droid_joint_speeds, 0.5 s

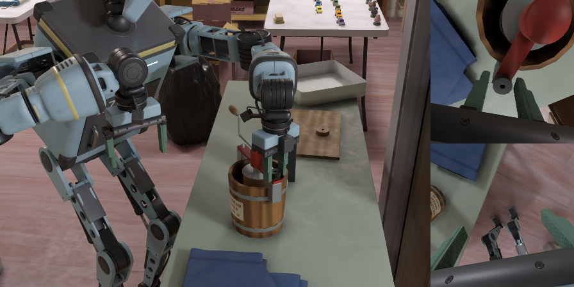R joints 133 50 -82 116 -74 102 -94, 440 -220 307, 0 0 -100, -31 -95 0, 110. L joints 125 4 -94 51 -83 90 38, 635 35 210, 1 -1 -100, 17 99 -1, 37. Torso joints 365. Base. Camera 1276 -840 902, -60 63 -49, 73 68 -3

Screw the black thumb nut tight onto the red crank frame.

[0.00, 0.00, 0.00, 0.00, 0.00, 0.00, 0.00, 0.00, 0.01, -0.02, -0.04, -0.03, 0.03, 0.00, 2.02, 0.67, 0.000, 0.000, 0.000, 0.000]
